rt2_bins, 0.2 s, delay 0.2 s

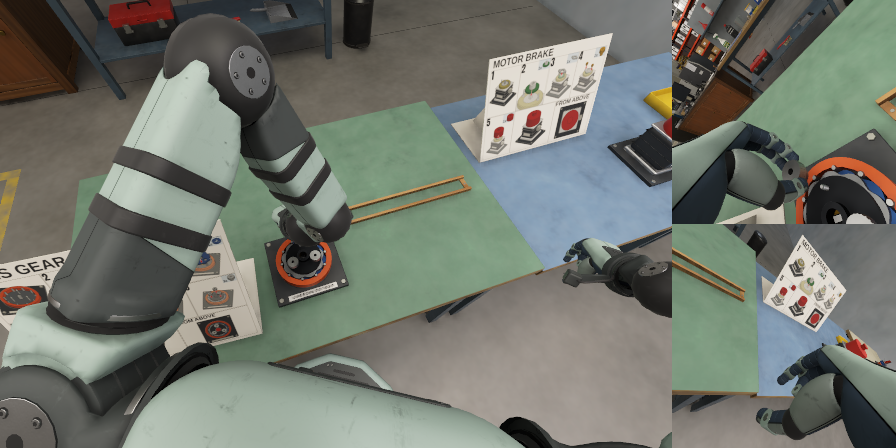R 420 -384 172, 1 0 -100, 98 -18 1, 20, tips 12 16 104, 13 62 105, 5 36 62, -8 34 55. L 422 172 114, 0 1 -100, -67 -74 -1, 17, tips 13 -23 104, 20 -51 106, 5 -53 104, -8 -36 47. Base. Head 12 60. Camera 119 10 717, 49 11 -87, 21 -98 0

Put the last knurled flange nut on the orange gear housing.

0 128 129 128 128 128 128 190 128 128 128 128 128 128 128 128 128 128 128 128 128 128 126 127 129 129 249 128 128 128 128 128 128 128 128 128 128 128 128 128 128 128 128 128
